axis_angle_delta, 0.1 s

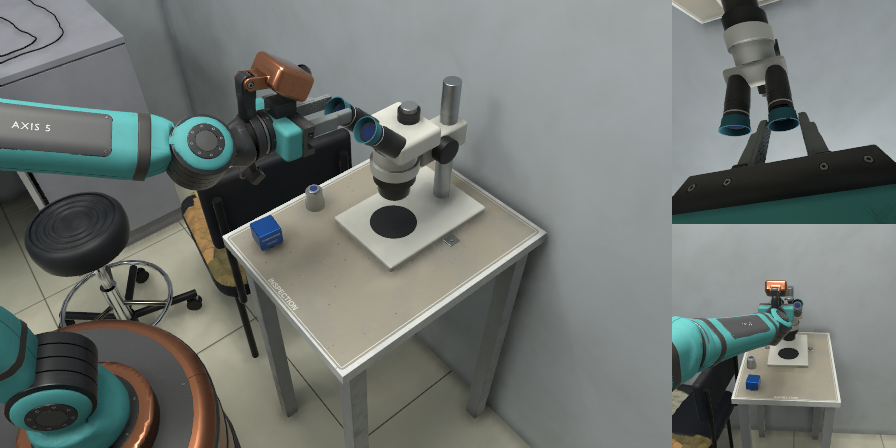R 600 149 294, 88 46 -13, -47 89 0, 41. Camera 516 -572 777, 7 70 -71, 99 -16 -5

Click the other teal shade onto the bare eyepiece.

position: 0.0 0.0 0.0; gripper: 2.9
